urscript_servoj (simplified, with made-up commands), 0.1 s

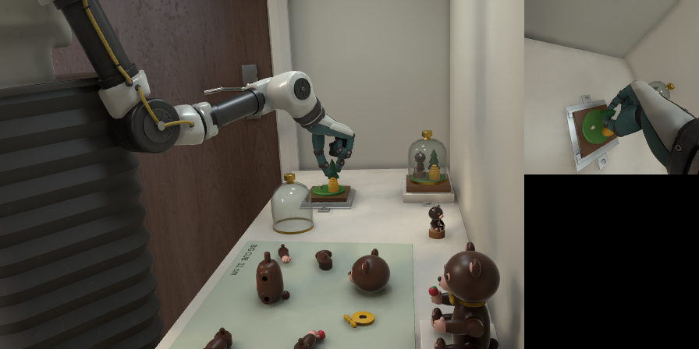R joints 13 4 86 -3 -60 12, 529 -273 70, 4 0 -100, 98 -18 4, 6, tips 15 32 124, 16 61 124, 7 45 63, -10 43 56, -22 42 51. Torso joints 441. Base. Camera -344 -1028 371, 64 73 -25, 73 -67 -9
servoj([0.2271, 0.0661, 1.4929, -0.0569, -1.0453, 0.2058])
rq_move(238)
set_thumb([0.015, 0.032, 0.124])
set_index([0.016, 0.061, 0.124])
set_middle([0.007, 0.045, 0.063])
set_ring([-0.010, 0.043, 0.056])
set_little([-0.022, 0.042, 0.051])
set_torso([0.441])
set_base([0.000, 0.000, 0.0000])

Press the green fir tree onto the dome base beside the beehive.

servoj([0.2333, 0.0666, 1.4916, -0.0583, -1.0614, 0.2027])
rq_move(254)
set_thumb([0.016, 0.046, 0.119])
set_index([0.018, 0.048, 0.120])
